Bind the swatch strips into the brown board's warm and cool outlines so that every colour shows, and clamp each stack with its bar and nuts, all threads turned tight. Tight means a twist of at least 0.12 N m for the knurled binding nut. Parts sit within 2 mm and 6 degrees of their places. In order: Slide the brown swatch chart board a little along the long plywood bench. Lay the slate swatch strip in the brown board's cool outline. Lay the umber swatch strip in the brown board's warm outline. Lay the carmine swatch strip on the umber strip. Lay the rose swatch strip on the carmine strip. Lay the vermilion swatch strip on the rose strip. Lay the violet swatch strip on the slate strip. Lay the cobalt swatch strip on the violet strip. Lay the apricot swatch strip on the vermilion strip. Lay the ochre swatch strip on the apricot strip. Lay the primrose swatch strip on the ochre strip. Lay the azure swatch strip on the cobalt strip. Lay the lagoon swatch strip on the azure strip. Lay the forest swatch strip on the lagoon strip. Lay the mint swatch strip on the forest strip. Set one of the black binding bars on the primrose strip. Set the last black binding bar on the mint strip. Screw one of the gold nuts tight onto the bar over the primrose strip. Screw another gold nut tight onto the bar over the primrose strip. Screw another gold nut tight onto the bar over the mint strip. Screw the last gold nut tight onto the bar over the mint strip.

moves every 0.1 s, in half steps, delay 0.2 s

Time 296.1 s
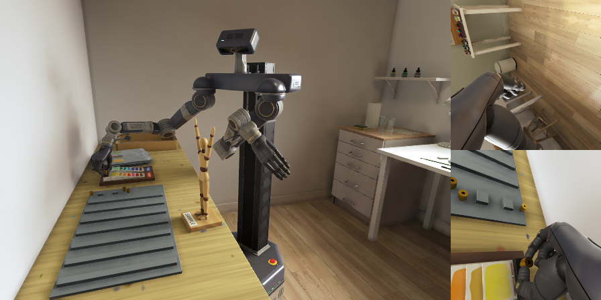C516 R352622558500600500476500403002t518534606i518560607m507543572r490540564l478539557e412579636 L549588496569565531485471594096t515512623i521394624m504394625r487393622l472396602e499589565

R503496500500504500500t502513493i503487493m500500497r500500497l501501498
R504498501500536500500t502511494i501488494m500500497l500500498e520524502
R506500502500572500500t501509495i500491495m500500497r500500497l500500498
R507498500500590500500t502508496i499492496m500500497r500501497l500500498
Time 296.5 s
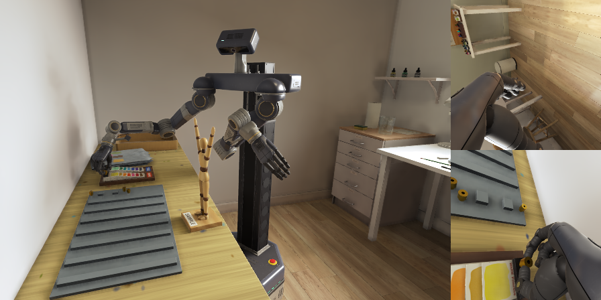C516 R352622559500600500458500409002t517535606i520560608m507543568r490540560l479540555e414581636 L549588497569565531485471594096t515512623i521394624m504394625r487393622l472396602e499589565

R506498499500596500500t502506497i500494497m500500497l500501498
R506498499500600500500t502505497m500500497r500501498l500501498
R506498499502604501500i500495497m500501498
R504498498502606501500t501504498i500496498m500501498r499501499l500501499
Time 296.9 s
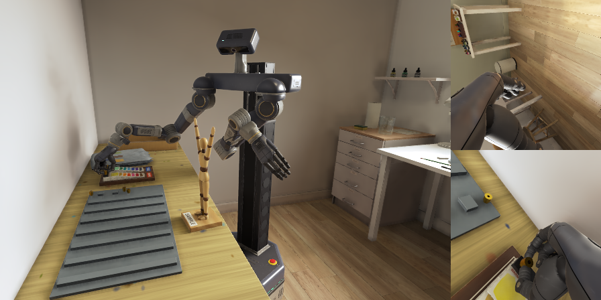C516 R353622559501600500413500451002t518535606i518560608m507543565r490541558l479540552e421589633 L549588497569565531485471594096t515512623i521394624m504394625r487393622l472396602e499589565

R504498498500606500500r499501499l500501499e477496425
R504498498502606501500m500501499
R504498498502606501500r500501499
R504496498502582501500t500502499i500498499
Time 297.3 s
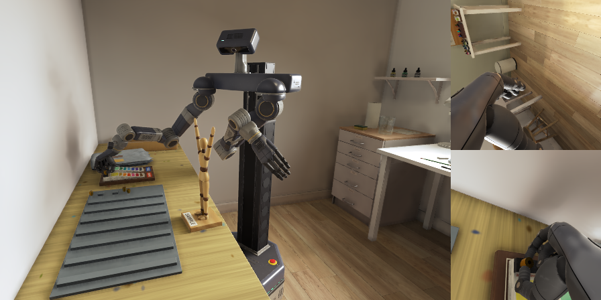C516 R353622559501600500404501527003t518534606i518560608m507544563r490542557l478541551e417590618 L549588497569565531485471595096t515512623i521394624m504394625r487393622l472396602e499589565

R504496498502538501500t501500500i500500501m500499500r500500501
R501496498502486501500t500498500i500501500r500499501e498498513
R502498501500434500500t501497500i500503500
R502500504500406500500t500497500i500502499e523520582
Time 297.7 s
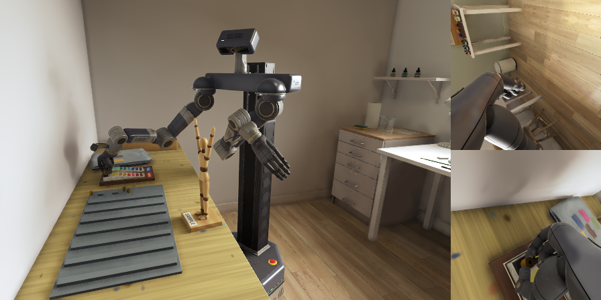C516 R353622558500600500416500554004t518534606i518561609m507544563r490542557l478542551e415587610 L549588496569565531485471594096t515512623i521394624m504394625r487393622l472396602e499589565

R500498503500398500500
R500498500500396500500m500500503r500500502l500499501
R500498500500394500500m500500506r500500504l501497503e511494567
R500498500497398500500m500498507r500499504l501498505
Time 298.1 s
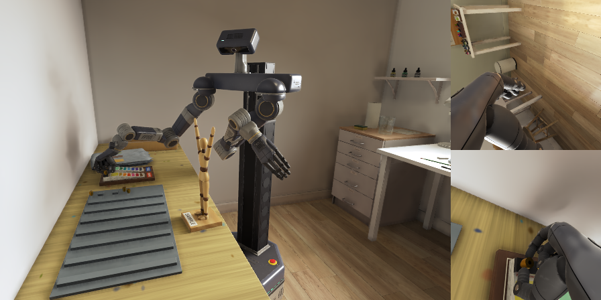C516 R353622559501600501402501483008t518531606i518563608m507544563r490541557l478541551e420591627 L549588497569565531485471594096t515512623i521394624m504394625r487393622l472396602e499589565

R499498502497402500500t500499500m500499507r500500502l500499503
R499498502500404500500t500502500i500499500m500500506r500499506l500500506
R499498502500406500500t500508497i501493497m500501503r500500503l500500503
R500496500498424499500t500503500i500498500m500501502r500500504l501500504e465462495
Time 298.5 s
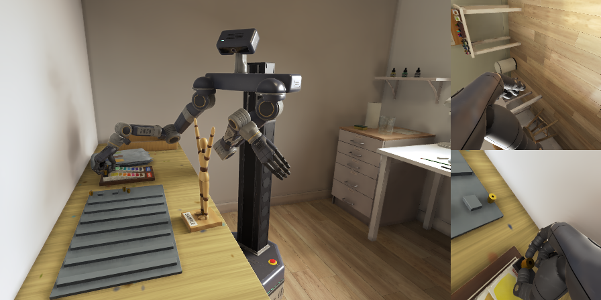C516 R353622559500600501440501420007t518531606i518563608m507543572r490541562l478539556e418585636 L549588497569565531485471594096t515512623i521394624m504394625r487393622l472396602e498589565

R503496500498492499500t501508496i502492496m500501499r500501500l501500500
R504496501499558502500t501514493i503485492m500500497r500500497l501501498
R504496501499586502500t502518490i504483490r500500497l501500497
R504496501500592500500t502516491i502484491m500500497r500500497
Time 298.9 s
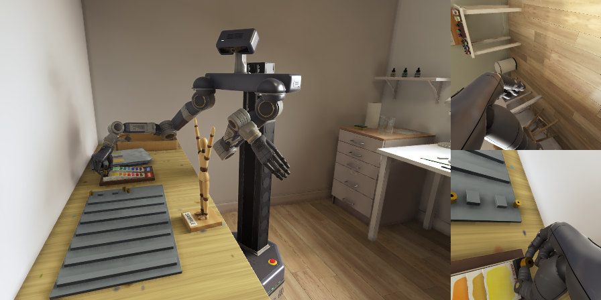C516 R352622559500600501449501414003t518535605i519561607m507544572r490541564l479539558e417584637 L549588496569565531485471594096t515512623i521394624m504394625r487393622l472396602e498589565

R504498498500596500500i503484491m500500497r500500497l500500498
R504498498500600500500t502513492i503486492m500500497l500500498e502518452
R504498498500604500500t502511493i500488493m500500497r500500497l500500498
R504498498502606501500t502509495i500490495m500500497r500500497l500501498
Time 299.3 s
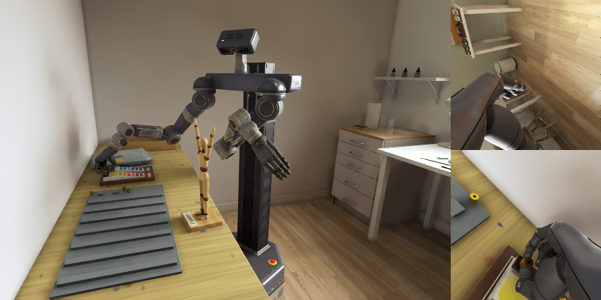C516 R353622559501600500402501478002t517535606i521560608m507543568r490540560l479539555e420589631 L549588497569565531485471594096t515512623i521394624m504394625r487393622l472396602e499589565

R505496496502608501500t502508496i499492496m500500497l500501498e471486413
R504496498502608501500t502507496i501493496m500500497r500501498l500501498
R504496498502582501500t501504498i501496498m500500499l501500500
R504496498502538501500t500500499i499500500m500500502r500500501l500499501
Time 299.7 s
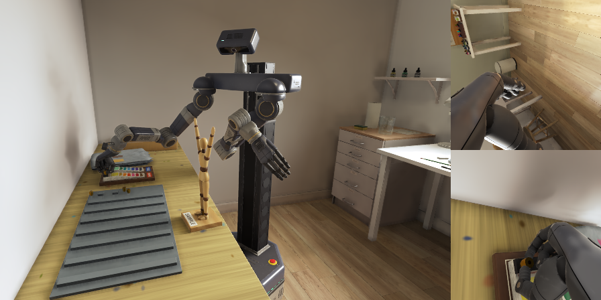C516 R353622559501600500415501553002t517535606i519560608m507544564r490541558l479540552e415588614 L549588496569565531485471594096t515512623i521394624m504394625r487393622l472396602e499589565

R501496498502484501500t500498500i500501500
R500496500500434500500t500496501i500503500e512514560
R500498503500406500500t500497501
R502498504500398500500t500498500e526514585
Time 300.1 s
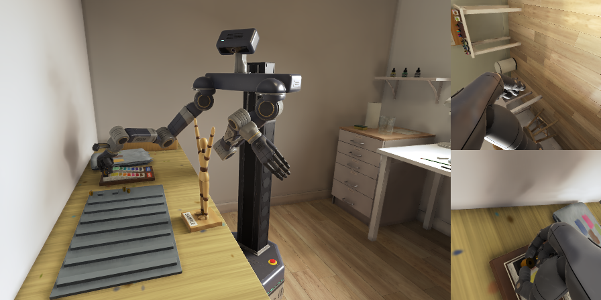C516 R353622558501600500405501531006t517532606i518562608m507544566r491541559l478539554e415588615 L549588496569565531485471594096t515512623i521394624m504394625r487393622l472396602e499589565

R502498501500396500500m500500503r500500502l501500502
R500498500500396500500m500500505r500499504l500500503e512492570
R500500500498398499500m500500506l500500503
R499498502498402499500i499500500r500500504l500500504
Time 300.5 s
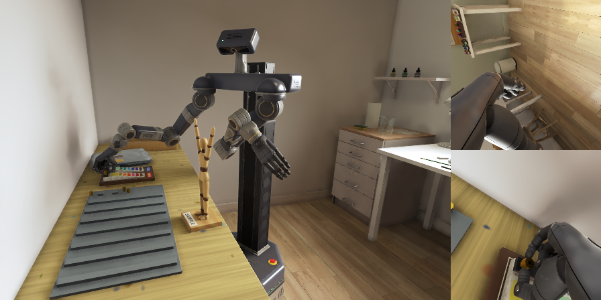C516 R353622558501600501407501464008t517531606i518564608m507543569r491540561l479539555e420589632 L549588497569565531485471594096t515512623i521394624m504394625r487393622l472396602e499589565

R499498502497404500500t500502500i499499499m499500503r499500504
R499498502497404500500t501508498i501492497m499500500r499501502l501500501
R500496500500414500500t500503500i500498500m500500501r500500502l500500501
R501496498500450500500t501508496i501492496m500500499r500500499l500500499
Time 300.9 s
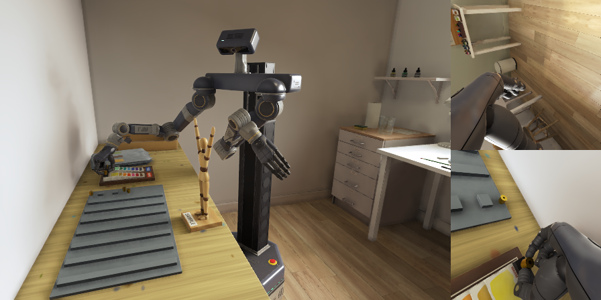C516 R352622559500600500463500407003t518534605i518561607m506543573r490540565l479539559e416582637 L549588497569565531485471594096t515512623i521394624m504394625r487393622l472396602e499589565

Rt502515492i503485491m500500497r500500497l500500498
R503496500498498499500t502519488i504482488
R503496500t502517490i503483490m500500497r500500497l501501497
Rt502516491m500500497r500500497
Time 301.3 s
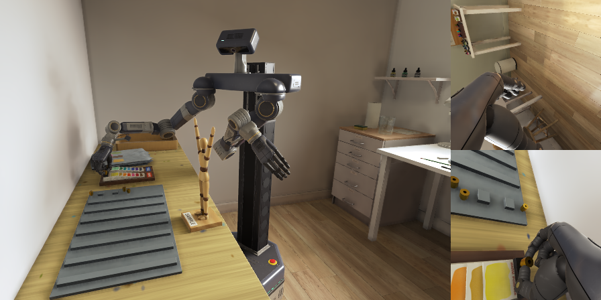C516 R352622559500600500476500403002t518535605i519561607m506543571r490540563l478539557e413580635 L549588497569565531485471594096t515512623i521394624m504394625r487393622l472396602e499589565

Rt502514493i502485492m500500497l501501498
Rt502512494i501487493m500500497r500500497l500501498
R504494498t502510495i500488494m500500497l500500498
Rt502508495i500490494m500500497r500501497l500500498
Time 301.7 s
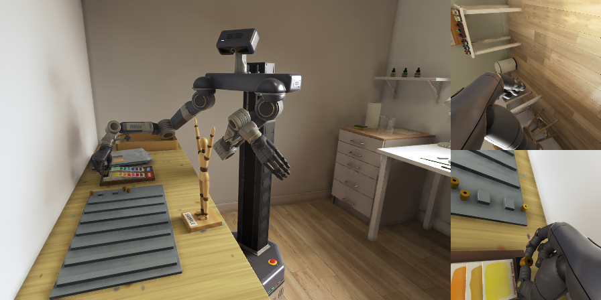C516 R352622559501600500476500403001t517536606i520560608m506543567r490540560l479540554e413580635 L549588497569565531485471594096t515512623i521394624m504394625r487393622l472396602e499589565

Rt502507496i500492495m500500497l500501498
Rt502505497i501494496m500501498r500501498l500501498
Rt502504498i501496497r500501499
Rt502502499i501498498m500502499r500501499
R503494500500524503500m500501500r499502500e508502513
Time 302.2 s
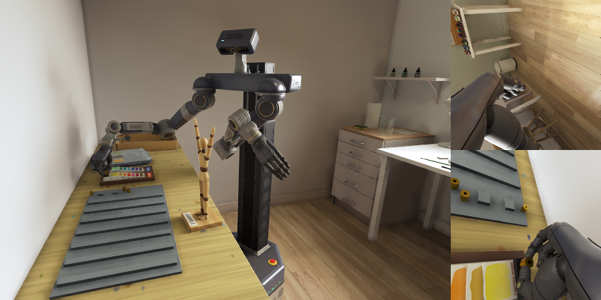C516 R352622558501600500476500403003t517534606i518560608m506544563r490541557l478541552e413580635 L549588497569565531485471594096t515512623i521394624m504394625r487393622l472396602e499589565

R504496501502560501500i500498499m500500501l500500501
R507498500500582500500t501505498i500496498
R506498499499590502500t501506498l501500500
R506498499500592500500i501495497m500500499r500500499
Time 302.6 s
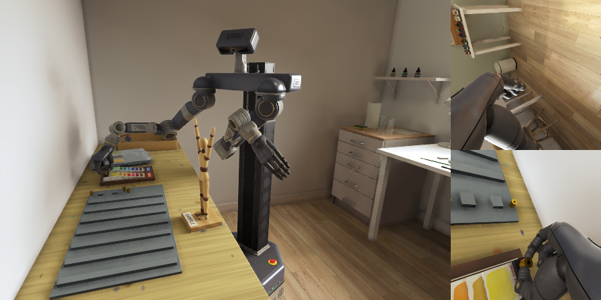C516 R353622558500600500442501418004t518534606i518560607m506545564r489543557l478541552e417583638 L549588497569565531485471594096t515512623i521394624m504394625r487393622l472396602e499589565

R506498499500598500500t501506497i501494497l500500499
R504498498502604501500t501506497e494516442
R505498496502606501500t501507497i501493497
R505498496502606501500e473492417
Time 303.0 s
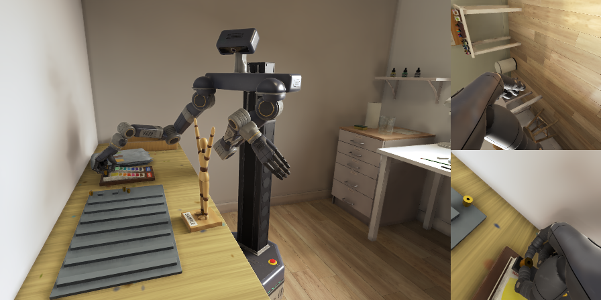C516 R353622559501600499402500478003t518534606i518560607m506545563r490543556l478542551e419589630 L549588497569565531485471595096t515512623i521394624m504394625r487393622l472396602e499589565

R504498498502606501500
R504496498503598500500t501505498i501495498
R504496498503560500500t500502499i500498499
R504498498503512500500t500499500i500501500
